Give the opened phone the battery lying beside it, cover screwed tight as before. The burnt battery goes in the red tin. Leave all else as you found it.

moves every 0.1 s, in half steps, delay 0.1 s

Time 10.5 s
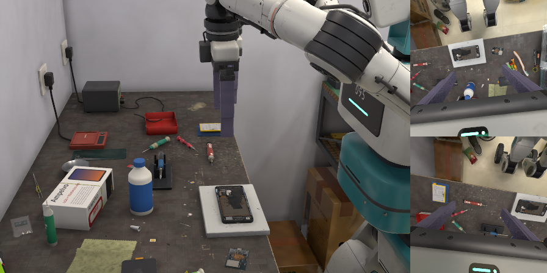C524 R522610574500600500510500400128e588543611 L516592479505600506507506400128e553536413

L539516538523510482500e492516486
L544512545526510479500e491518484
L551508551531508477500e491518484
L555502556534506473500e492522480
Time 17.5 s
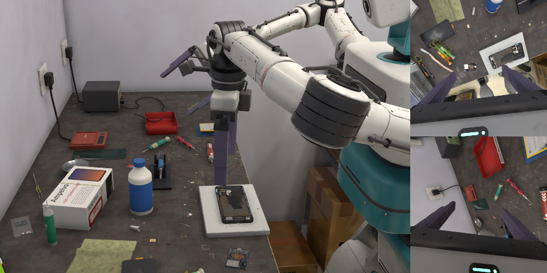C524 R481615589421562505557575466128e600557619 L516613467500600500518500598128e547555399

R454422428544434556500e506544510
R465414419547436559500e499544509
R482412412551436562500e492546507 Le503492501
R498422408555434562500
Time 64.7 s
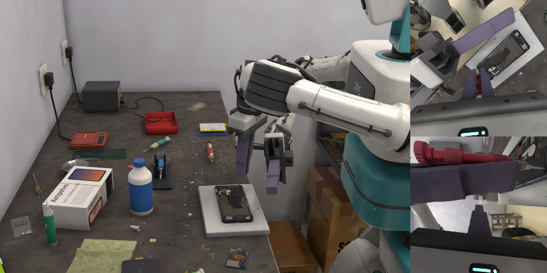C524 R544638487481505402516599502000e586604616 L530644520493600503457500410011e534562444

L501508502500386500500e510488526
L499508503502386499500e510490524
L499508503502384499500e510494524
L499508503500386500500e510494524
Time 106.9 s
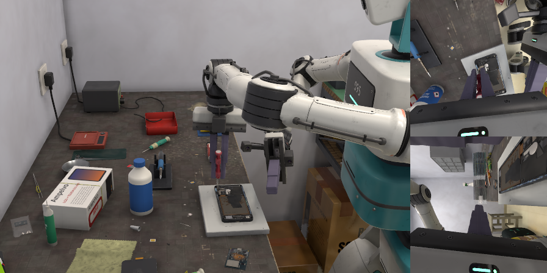C524 R544638487481505402516599502000e586604616 L515644515499600492600500491011e533570448

L500506500
L500500500
L500496500500508500500
L502494499500548500500
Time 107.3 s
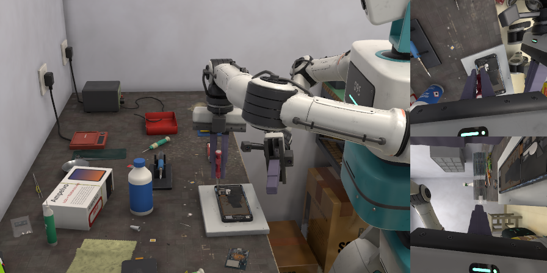C524 R544638487481505402516599502000e586604616 L515644515499600492600500491011e533570448

L502496499500590500500e498492486
L501500497500610500500
L501500497500614500500
L503500497499612498500e495502476
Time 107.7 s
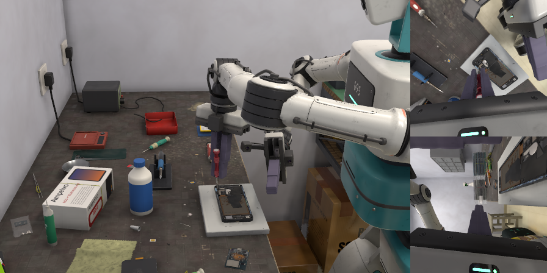C524 R544638487481505402516599502000e586604616 L515644515495600494578500437011e533570445

L504500499499612498500
L499500498500612500500
L501500497500614500500e495506476
L499500496500614500500
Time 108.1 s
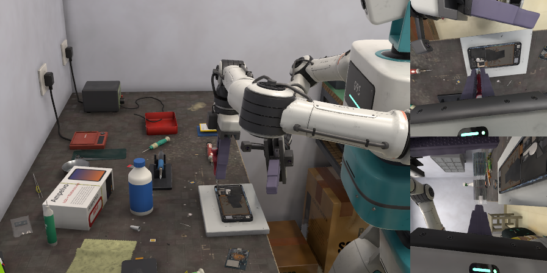C524 R544638487481505402516599502000e586604616 L515644514492600500502500400011e531571440

L499500496500612500500
L499500498499612498500e498508484
L497500499498614501500
L495500498498614501500
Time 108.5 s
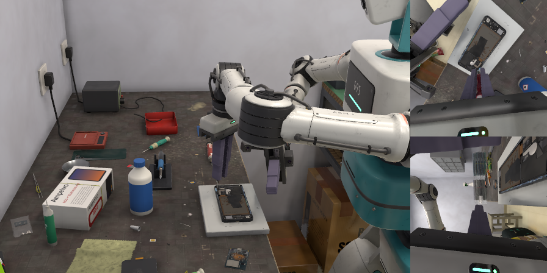C524 R544638487481505402516599502000e586604616 L515643514495600506425501434011e530573435

L497500499500614500500e499508498
L498500501500614500500
L498500501500614500500
L498502501500614500500
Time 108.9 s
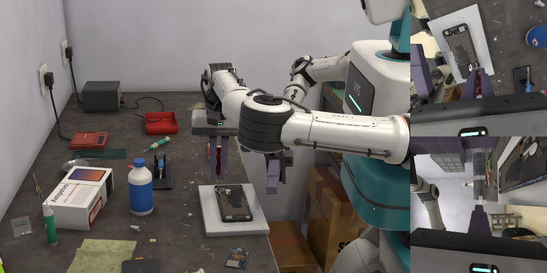C524 R544638487481505402516599502000e586604616 L514643513501600508401500516011e530575435

L496500501500614500500e503502518
L496500501500614500500
L497500503501612502500
L499500503501612502500e503502525
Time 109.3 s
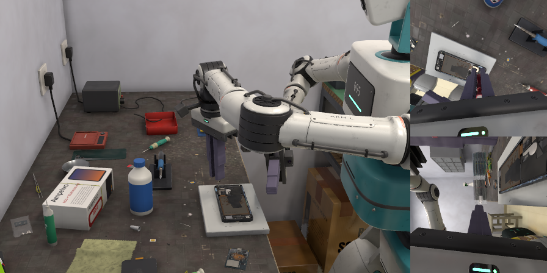C524 R544638487481505402516599502000e586605616 L514643514507600504449501586011e531577439

L500500504500614500500
L501500504500614500500
L501500502500614500500e505496517
L501498502500614500500
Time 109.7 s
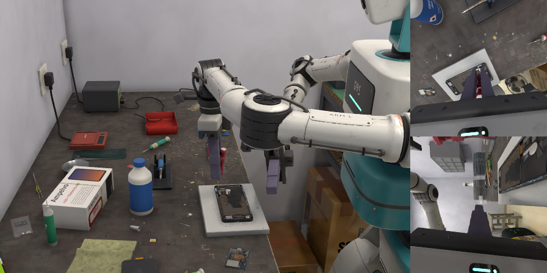C524 R544638487481505402516599502000e586604616 L514644514507600497533500594011e532578445

L501500502500606500500
L501504502500566500500
L501506502
L500508500499502498500
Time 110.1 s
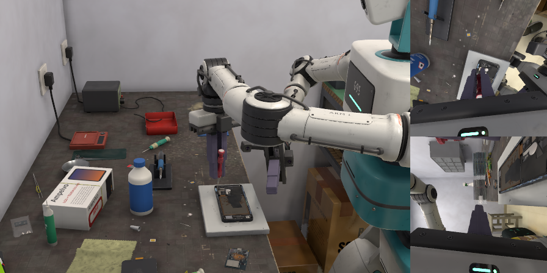C524 R544638487481505402516599502000e586604616 L514644515503600493587501549011e532578447

L500508500
L500508500500500500500
hold
hold
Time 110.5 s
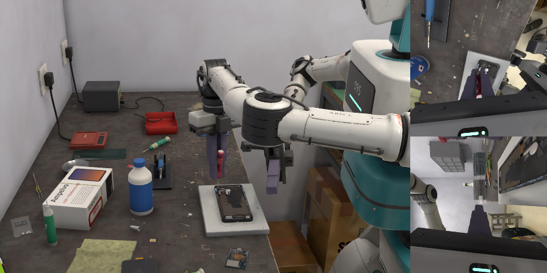C524 R544638487481505402516599502000e586604616 L514644515504600493588500548011e533578448

L500502500e500492496
L500496500
hold
L502496499
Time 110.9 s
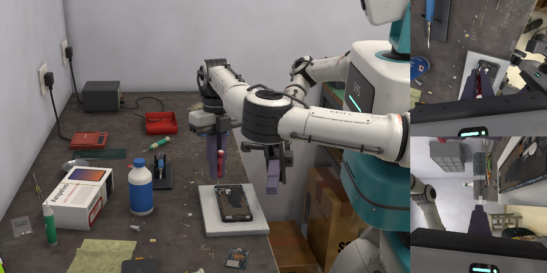C524 R544638487481505402516599502000e586605616 L514644515504600493588500548011e533577448

L501500497
L499502498
L500508500
L500510500
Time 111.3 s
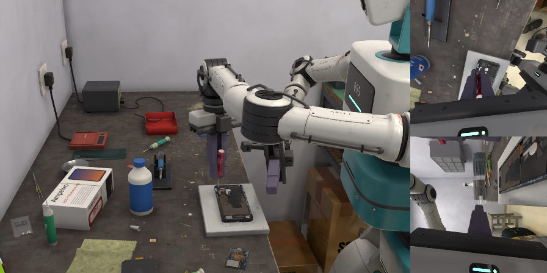C524 R544638487481505402516599502000e586605616 L514644515504600493588500548011e532577447

hold
hold
L500502500
L501496502
hold
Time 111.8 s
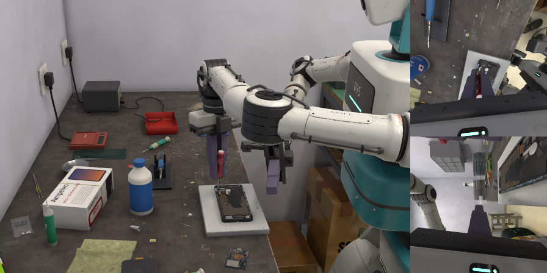C524 R544638487481505402516599502000e586605616 L514644515504600493588500548011e533577447

L500500500
L500506500
L500510500
hold
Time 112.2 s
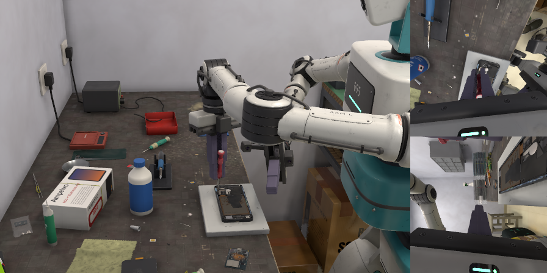C524 R544638487481505402516599502000e586605616 L514644515504600493588500548011e533577447

hold
L499508498500452500500
L497508499500404500500
L497508497502388499500e494504485
L499508496500386500500e495502476
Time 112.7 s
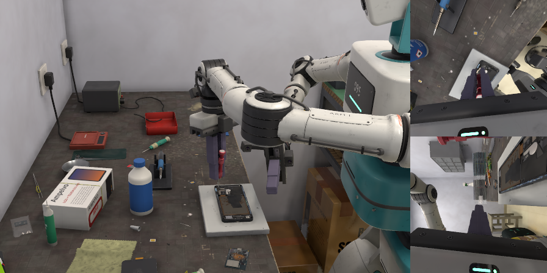C524 R544638487481505402516599502000e586605616 L514644515506600495565500576011e532578447

L499508496501384502500e493502477
L500508496498384501500e495504476
L500508496500386500500e494504474
L500508496500386500500e495502472
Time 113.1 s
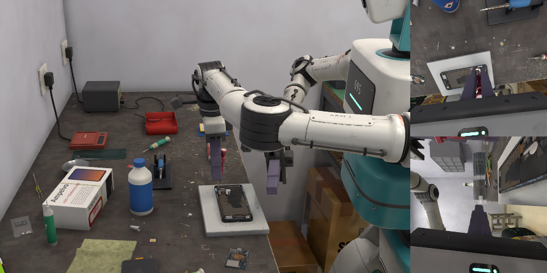C524 R544638487481505402516599502000e586604616 L514644514508600502483500599011e531578441

L503508497500384500500e495496478
L503508497497384499500e498496484
L503508497497386499500e500496483
L504508499500386500500e499492487
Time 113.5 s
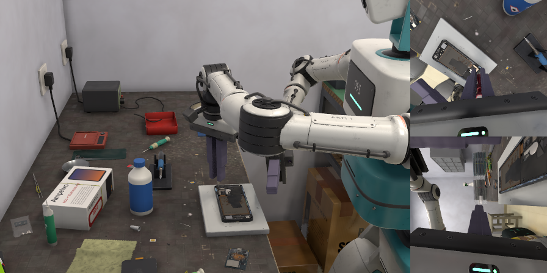C524 R544638487481505402516599502000e586604616 L514644513504600507414500550011e530577436

L504508499500386500500
L504508499499384498500
L503508501499384498500
L503508501499386498500e502492514
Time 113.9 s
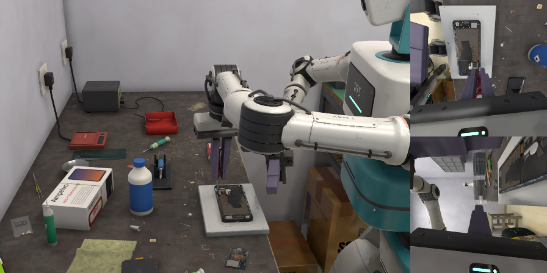C524 R544638487481505402516599502000e586605616 L515644513497600508406500466011e530575434

L503508501499386498500e503486518
L503508501500386500500
L501508504500384500500
L501508504499384498500
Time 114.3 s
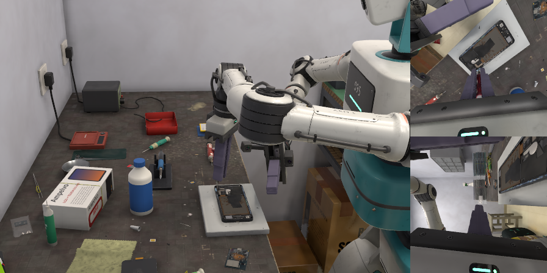C524 R544638487481505402516599502000e586605616 L515644514492600503466500406011e531572438

L499508503502386499500e504496526
L499508503500386500500e506494526
L499508503500386500500e505502524
L499508503500386500500e505504522
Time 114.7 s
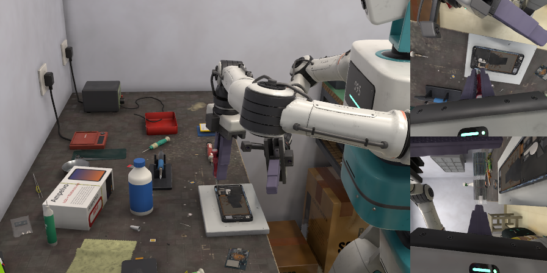C524 R544638487481505402516599502000e586604616 L515644515493600496550500414011e532571444

L498508501500384500500e505500517
L497508499501392502500
L497508499501434502500
hold
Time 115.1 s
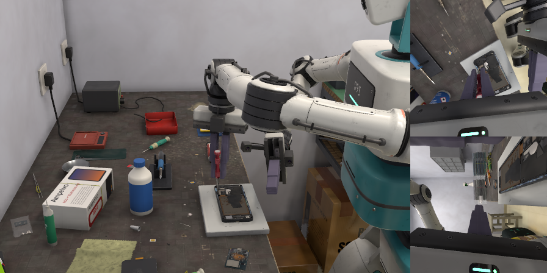C524 R544638487481505402516599502000e586604616 L515644515498600492598500481011e533571448

L500508500500496500500
hold
L499506498
L499500498
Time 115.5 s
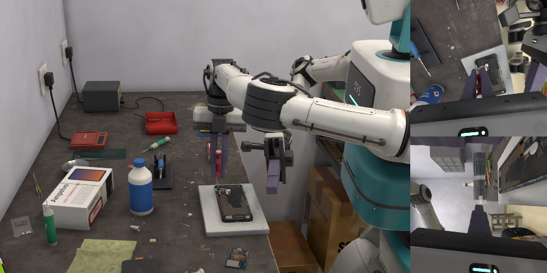C524 R544638487481505402516599502000e586604616 L515644515499600492600500491011e533571448

L499496498500508500500
L500494500500548500500
L502496499500590500500
L504500499499610498500e497498486
